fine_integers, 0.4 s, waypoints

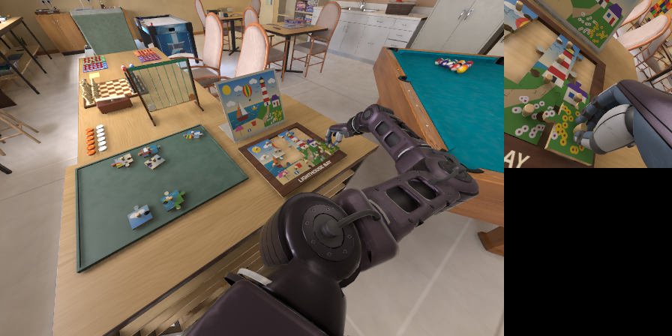R 74 -698 60, 0 0 -100, 80 -60 0, 5, tips 12 30 105, 20 48 106, 5 45 105, -8 35 51, -18 34 47. Base. Head -60 48. Camera 88 -72 510, 34 -58 -74, -87 -50 0
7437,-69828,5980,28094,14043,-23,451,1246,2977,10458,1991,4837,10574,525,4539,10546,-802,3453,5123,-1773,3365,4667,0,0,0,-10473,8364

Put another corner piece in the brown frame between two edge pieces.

7656,-69879,6012,28014,14200,-36,55,1277,3606,10278,1891,4337,10472,573,4306,10526,-822,3426,5163,-1760,3364,4619,20,12,-2,-10419,8366
